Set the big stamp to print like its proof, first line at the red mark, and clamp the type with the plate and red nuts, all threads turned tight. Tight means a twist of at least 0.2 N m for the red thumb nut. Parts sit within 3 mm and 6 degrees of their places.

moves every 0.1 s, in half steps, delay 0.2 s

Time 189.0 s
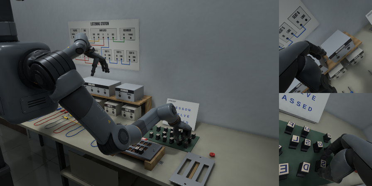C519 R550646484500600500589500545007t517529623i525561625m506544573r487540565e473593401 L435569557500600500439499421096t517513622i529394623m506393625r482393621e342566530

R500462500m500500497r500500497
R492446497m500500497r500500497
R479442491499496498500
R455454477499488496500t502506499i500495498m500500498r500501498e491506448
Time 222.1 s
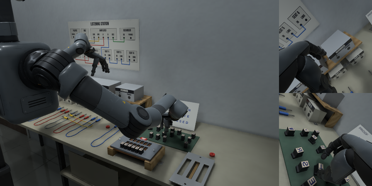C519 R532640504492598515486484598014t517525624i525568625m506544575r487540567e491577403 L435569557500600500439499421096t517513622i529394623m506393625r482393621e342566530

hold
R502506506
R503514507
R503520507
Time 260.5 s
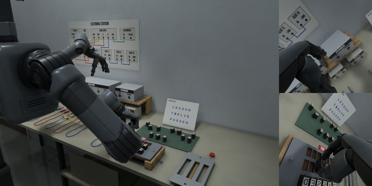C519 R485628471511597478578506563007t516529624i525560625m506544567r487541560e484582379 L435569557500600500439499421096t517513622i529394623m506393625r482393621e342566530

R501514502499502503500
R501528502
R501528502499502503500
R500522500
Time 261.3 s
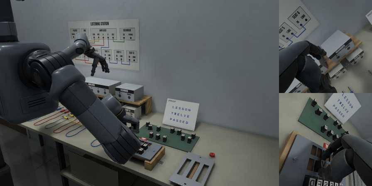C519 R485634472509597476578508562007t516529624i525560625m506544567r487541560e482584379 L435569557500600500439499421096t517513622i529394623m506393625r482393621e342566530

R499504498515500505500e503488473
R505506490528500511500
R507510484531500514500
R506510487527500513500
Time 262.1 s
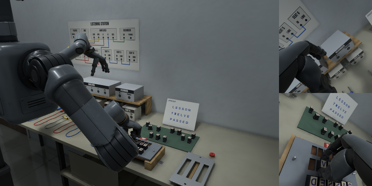C519 R485637470498600499578502563006t516529624i525561625m506544567r487541560e481579366 L435568556500600500439499421096t517513622i529394623m506393625r482393621e342566530

Rt502504499i500496499
Rt501501500i500499500
Rt500499500i500501500
Ri500501500
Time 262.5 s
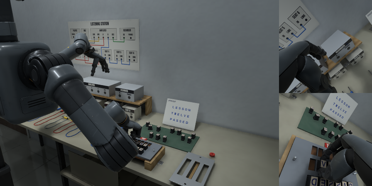C519 R485637470498600499578502563007t517529624i525561625m506544567r487541560e481579366 L435569556500600500439499421096t517513622i529394623m506393625r482393621e342566530

Rt499498500i500502500
Rt500498500i500502500
Rt500498500
Rt501500500i500502500m500500503r500499503
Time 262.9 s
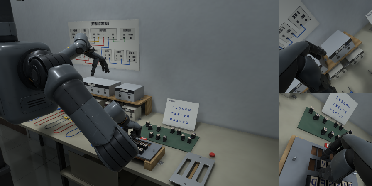C519 R485637470498600499578502563010t516527624i525563625m506544567r487541560e481579366 L435569557500600500439499421096t517513622i529394623m506393625r482393621e342566530

hold
R500500500
Rm500500502r500500502
Rm500500503r500500502
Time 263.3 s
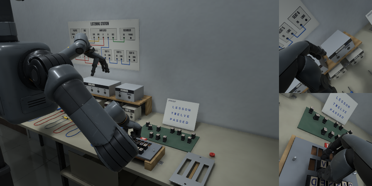C519 R485637470498600499578502563011t517527624i525565625m506544570r487540563e481579366 L435569557500600500439499421096t517513622i529394623m506393625r482393621e342566530

R501496502m500500504r500500503
R500482500
R501466502t500499500i500502500m500500502
R505466513499498498500t500498500r500500501
R508472531499496496500
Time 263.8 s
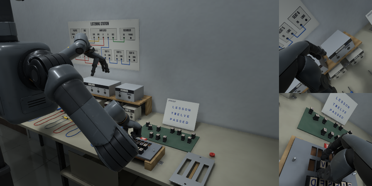C519 R485634470498600499578502563011t517527624i525565625m506544574r487540566e481578366 L435569557500600500439499421096t517513622i529394623m506393625r482393621e342566530

R515486563499492492500
R524494589499486487500
R527498610501482485500e520514597
R530498617501484485500e518508602
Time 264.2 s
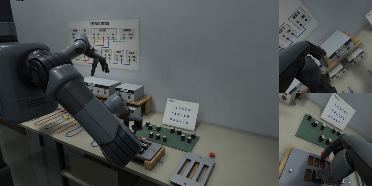C519 R488630480503600499575499566014t517525624i525567625m506543574r487540567e484581377 L435568556500600500439500421096t517513622i529394623m506393625r482393621e342566530

R533502618502488489500e510506605
R534510617502490493500e502502604
R540522615503498501500e491500606
R544530614502506510500e482496610
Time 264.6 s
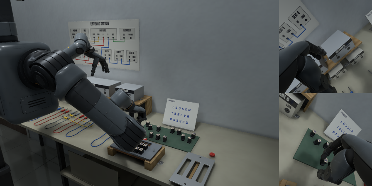C519 R496630505512599499567492574014t517525624i525567625m506544574r487540567e487582400 L435569557500600500439499421096t517513622i529394623m506393625r482393621e342566530

R542534608501510515500e474490611
R541534600501512515500e471482608
R531528574502510512500
R520518546503506507500
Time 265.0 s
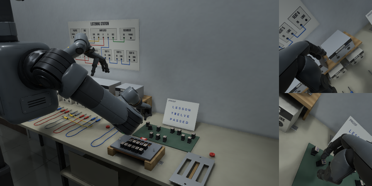C519 R505636529505600499570498571014t517525624i525567625m506544574r487540567e482579425 L435569557499600500439499421096t517513622i529394623m506393625r482393621e342566530

R510508520
hold
hold
hold
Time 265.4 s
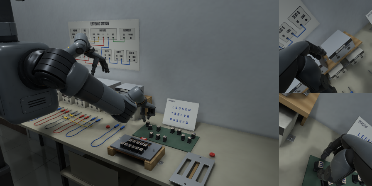C519 R508640538500600499573501568014t517525624i525567625m506544574r487540567e479578432 L435569557500600500439499421096t517513622i529394623m506393625r482393621e342566530

R505506502
R508512503500502500500
R508518503
R507524502
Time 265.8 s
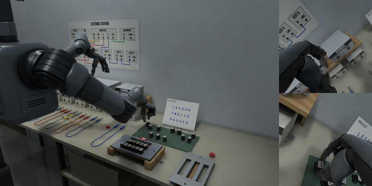C519 R509640538500600500573500568014t517525624i525567625m506544574r487540567e479578433 L435569557500600500439499421096t517513622i529394623m506393625r482393621e342566530

R504522500
R502516499
R500508500
hold
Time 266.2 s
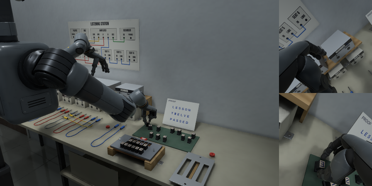C519 R510645539500600500574500568014t517525624i525567625m506544574r487540567e477578434 L435569557500600500439499421096t517513622i529394623m506393625r482393621e342566530

hold
Rt500504500i500496500
Rt500506500i499493500
Rt500506500
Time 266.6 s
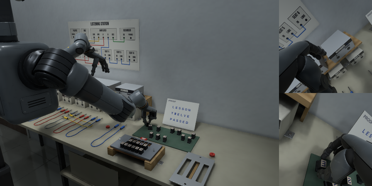C519 R510646539500600500574500568013t517525624i525566625m506544574r487540567e477578435 L435569557500600500439499421096t517513622i529394623m506393625r482393621e342566530

Rt500505500i499493500
Rt500503499i499495498
Rt501505498i500493497m500500498r500500498
R500498500m500500497r500500497
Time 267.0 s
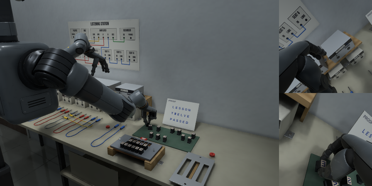C519 R510645539500600500574500568007t517529624i525561626m506544574r487540567e477578435 L435569557500600500439499421096t517513622i529394623m506393625r482393621e342566530

R500484500t501508498i499493498m500500497r500500497
R499468498m500500497r500500497
R498452494
R493444488502502499500m500500497r500500497
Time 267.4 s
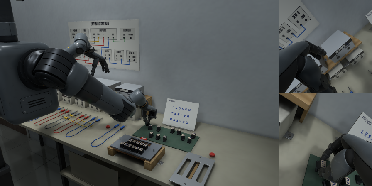C519 R510642539500600500574500568006t516529623i525561625m506544571r487540563e478578434 L435569557500600500439499421096t517513622i529394623m506393625r482393621e342566530

R481452467504506499500
R468468444503512497500e519518437
R457476422504514494500t502507499m500501499r500501499
R450476410504516494500
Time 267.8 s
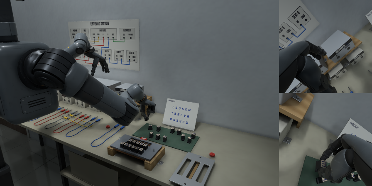C519 R506633532502600502577497564006t516530623i525561625m506544568r487540560e482580424 L435569557500600499439499421096t517513622i529394623m506393625r482393621e342566530

R448478402502514495500
R447482400498512494500e500520421
R451490399490506495500e502510426
R455496399482498498500e502502433
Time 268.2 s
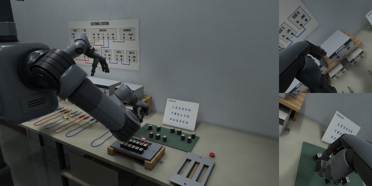C519 R495628512507600504582492556007t516530624i525561625m506545567r487541559e483585406 L435569556500600500439499421096t517513622i529394623m506393625r482393621e342566530

R459502398478494498500e503498437
R461506399476492499500e505494440
R463506403476492499500
R466504412476492499500
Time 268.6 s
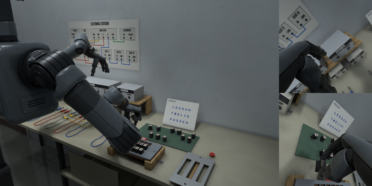C519 R486627490509599491581498559007t516530624i525561625m506545567r487541559e483585391 L435569557500600500439499421096t517513622i529394623m506393625r482393621e342566530

R475504435480494499500
R484504459487496499500
R493504481
R498502494
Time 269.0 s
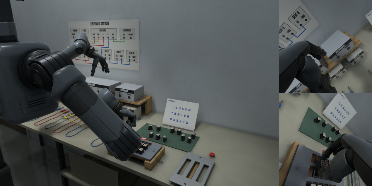C519 R480628475511597478578505562007t516530624i525561625m506545567r487541559e483584383 L435568556500600500439499421096t517513622i529394623m506393625r482393621e342566530

hold
hold
R499514503498500501500
R500528504496502500500
R501528502
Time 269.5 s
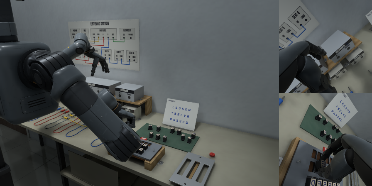C519 R480628474511597477578506563007t516530624i525561625m506545567r487541559e483584383 L435569557500600500439499421096t517513622i529394623m506393625r482393621e342566530

R500520500
R498514501
R499508503
R500504504
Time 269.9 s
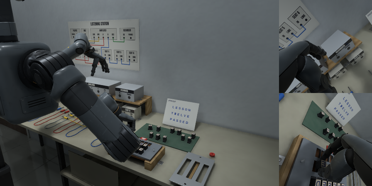C519 R480634474511596475578507562007t516530624i525561625m506545567r487541559e482586384 L435569557500600500439499421096t517513622i529394623m506393625r482393621e342566530

R500502504503500501500
R501504497516500507500e502490471
R505506490528500513500
R507510484531500514500
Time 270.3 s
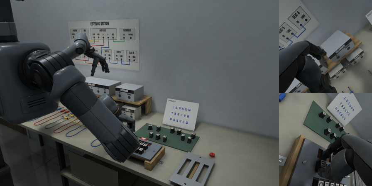C519 R480635475510597477578507562007t516529624i525561625m506545567r487541559e482585382 L435569557500600500439499421096t517513622i529394623m506393625r482393621e342566530

R508512486525500514500
R503508492514500509500
hold
hold
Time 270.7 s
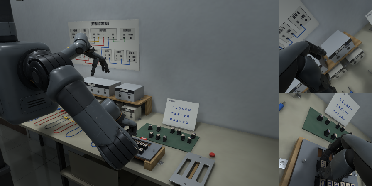C519 R481637473500600497578502563007t517529624i525561625m506545567r487541559e481581370 L435568556500600500439499421096t517513622i529394623m506393625r482393621e342566530

hold
R500500500t501506499i499495499
Rt501502500i500498500
Rt500499500i500501500
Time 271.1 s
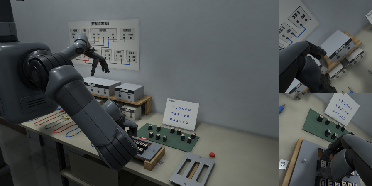C519 R481637473499600498578502563007t517529624i525561625m506545567r487541559e481581370 L435569557500600500439499421096t517513622i529394623m506393625r482393621e342566530

Rt500499500
Rt500498500i500502500
Rt500498500i500502500
Rt500497500i500503500
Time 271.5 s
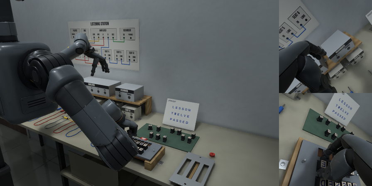C519 R481637473499600498578502563009t516528624i525562626m506545567r487541559e481581370 L435569557500600500439499421096t517513622i529394623m506393625r482393621e342566530

Rt500499500i500503500m500499503r500499503
Rt500500499m500499505r500499504
Rm500500504
hold
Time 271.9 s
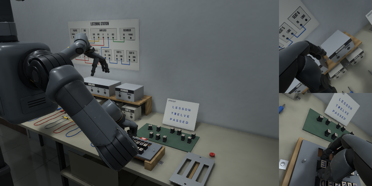C519 R481637473499600498578502563012t516526624i525565626m506544569r487541561e481581370 L435569557500600500439499421096t517513622i529394623m506393625r482393621e342566530

Rt500501500i500500499m500500502r500500502
R500496500m500500502r500500503
R500482500m500500502
R503468501t500498500i500502500
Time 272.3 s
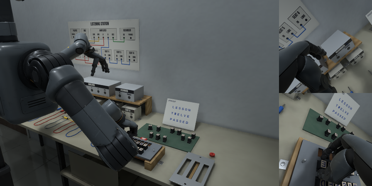C519 R481637473499600498578502563012t516527623i525566625m506544573r487540565e481581370 L435569557500600500439499421096t517513622i529394623m506393625r482393621e342566530

R514466503500502500500m500500501
R531472507497504499500e520486512
R560484516494506500500
R588494524490506502500
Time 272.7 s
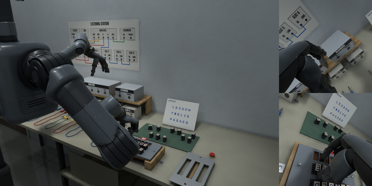C519 R484630474500600497579502562014t516525623i525567625m506544575r487540566e483579371 L435568556500600500439499421096t517513622i529394623m506393625r482393621e342566530

R606498530488508502500
R615498533488510502500
R619500531490508502500
R620502529491506499500e528480551
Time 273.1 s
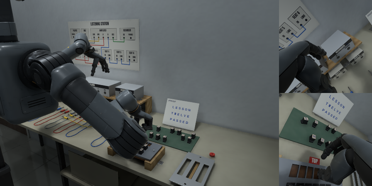C519 R506629479497599489582509556014t516525623i525568625m506544575r487540566e489577380 L435569557500600500439499421096t517513622i529394623m506393625r482393621e342566530

R619508525497502499500e524480545
R620516522504496499500e517484532
R618524517510490498500e511488524
R614530512514486497500e507492519
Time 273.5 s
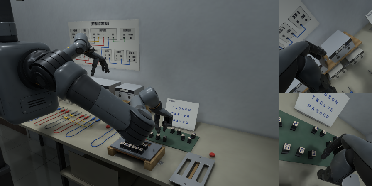C519 R532631485496599486583511555014t516525623i525568625m506544575r487540566e494573389 L435569557500600500439500421096t517513622i529394623m506393625r482393621e342566530

R611532509518484495500e505494524
R602530508518486495500e504494528
R578524507511490496500
R548516503507492497500
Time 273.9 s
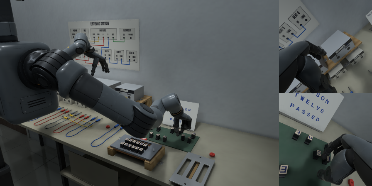C519 R556637488499600497577503564014t516525623i525568625m506544575r487540566e496571396 L435568556500600500439500421096t517513622i529394623m506393625r482393621e342565530

R522508502
hold
hold
hold
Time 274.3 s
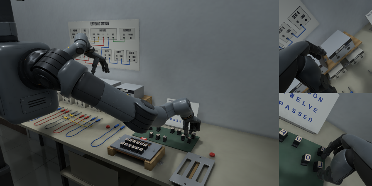C519 R563639488500600500575500566014t516525623i525568625m506544575r487540566e496570399 L435569557500600500439499421096t517513622i529394623m506393625r482393621e342566530

hold
hold
R503506501
R505512502
R506520504500502500500
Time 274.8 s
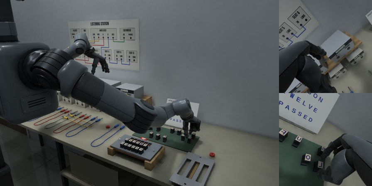C519 R563640488500600500575500566014t516525623i525568625m506544575r487540566e496571399 L435569557500600500439499421096t517513622i529394623m506393625r482393621e342566530

R506524504
R504520500
R500516500t501503500i500498500
Rt501505500i500496500
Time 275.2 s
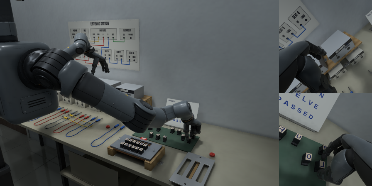C519 R564644489500600500575500566015t516525623i525568625m506544575r487540566e495572403 L435569557500600500439499421096t517513622i529394623m506393625r482393621e342566530

R500502500t500505500i499496500
Rt500504500i500495500
Rt500503500i500495500
Rt500500499i500499500
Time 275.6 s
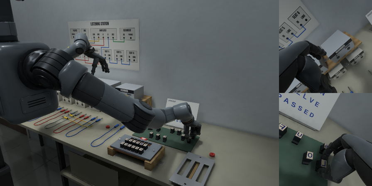C519 R564645489500600500576500566008t517530623i525564625m506544575r487540566e494572403 L435569557500600500439499421096t517513622i529394623m506393625r482393621e342566530

Rt501504499i500496498m500500498r500500499
Rm500500497r500500497
R500498500t501505499i500495498m500500497
R500484500i500496499m500500497r500500497
